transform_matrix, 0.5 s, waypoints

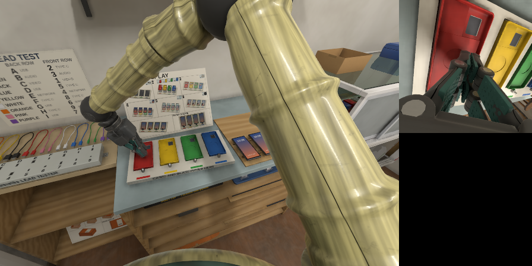R 594 240 909, 9 -39 -92, 23 -89 40, 1. Base. Camera 136 0 1391, 76 0 -65, 1 -100 0
matrix: 0.969 0.227 0.094 0.594 0.246 -0.887 -0.390 0.240 -0.005 0.401 -0.916 0.909; gripper: 0.001
base: 0.000 0.000 0.000

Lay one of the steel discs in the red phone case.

matrix: 0.969 0.226 0.098 0.593 0.246 -0.889 -0.387 0.240 -0.001 0.399 -0.917 0.906; gripper: 0.041
